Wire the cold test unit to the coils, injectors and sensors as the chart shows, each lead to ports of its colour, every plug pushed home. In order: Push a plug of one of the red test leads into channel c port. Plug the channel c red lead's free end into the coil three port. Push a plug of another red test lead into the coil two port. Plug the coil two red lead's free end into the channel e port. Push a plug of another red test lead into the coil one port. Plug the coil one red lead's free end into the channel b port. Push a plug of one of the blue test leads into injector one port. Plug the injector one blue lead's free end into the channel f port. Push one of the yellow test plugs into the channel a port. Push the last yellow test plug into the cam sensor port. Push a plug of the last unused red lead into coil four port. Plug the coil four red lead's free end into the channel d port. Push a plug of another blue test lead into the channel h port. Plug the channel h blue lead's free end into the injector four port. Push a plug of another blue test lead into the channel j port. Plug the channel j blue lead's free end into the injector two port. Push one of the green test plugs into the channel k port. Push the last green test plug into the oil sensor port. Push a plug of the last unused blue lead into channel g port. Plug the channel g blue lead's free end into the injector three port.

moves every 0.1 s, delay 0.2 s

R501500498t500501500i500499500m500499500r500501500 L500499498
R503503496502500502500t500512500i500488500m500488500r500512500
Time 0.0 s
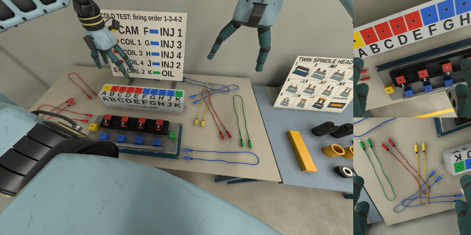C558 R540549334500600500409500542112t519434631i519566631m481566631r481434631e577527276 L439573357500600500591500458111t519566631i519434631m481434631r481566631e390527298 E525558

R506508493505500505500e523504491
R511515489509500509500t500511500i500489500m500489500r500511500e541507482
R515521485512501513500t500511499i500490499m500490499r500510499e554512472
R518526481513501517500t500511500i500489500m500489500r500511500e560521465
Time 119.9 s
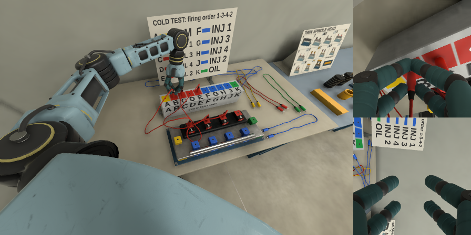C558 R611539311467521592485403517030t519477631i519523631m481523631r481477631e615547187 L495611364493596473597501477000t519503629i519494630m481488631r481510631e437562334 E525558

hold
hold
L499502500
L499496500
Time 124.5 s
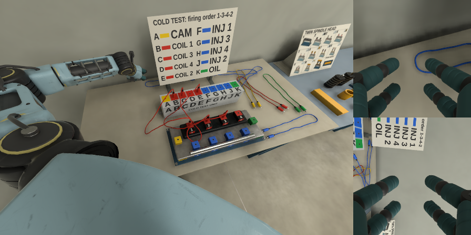C558 R611539311467521592485403517030t519477631i519523631m481523631r481477631e615547187 L443619402499574567600503499030t519523631i519477631m481477631r481523631e394559311 E525558

L502514512
L501507506504500499500
hold
L500500500
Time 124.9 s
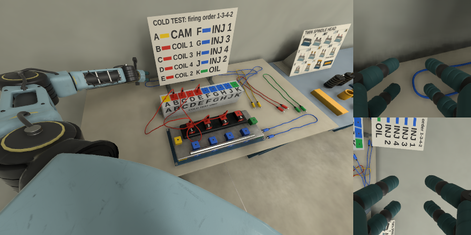C558 R611539310467521592485403517030t519477631i519523631m481523631r481477631e615547187 L444626409500565576600500500030t519523631i519477631m481477631r481523631e398561314 E525558

hold
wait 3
L501499499
hold
hold
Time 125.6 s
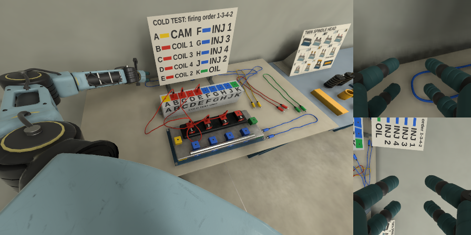C558 R611539310467521592485403517030t519477631i519523631m481523631r481477631e615547187 L444627409500564576600500500030t519523631i519477631m481477631r481523631e398561314 E525558

hold
hold
L503503502t500495500i500505500m500505500r500494500
L507508504
L510512506t500495500i500505500m500505500r500494500
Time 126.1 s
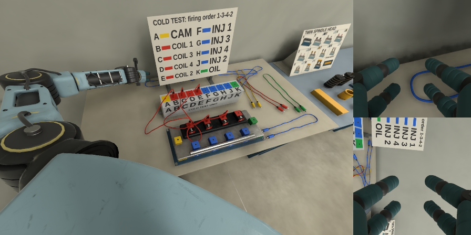C558 R611539310467521592485403517030t519477631i519523631m481523631r481477631e615547187 L445627410500564576600500500026t519521631i519479631m481479631r481521631e398562314 E525558

L511513506t500495500i500505500m500505500r500494500
L511513506t500495500i500505500m500505500r500494500e512515506
L510513505t500495500i500505500m500505500r500494500e512517505
L507513503t500495500i500505500m500505500r500494500e510516503
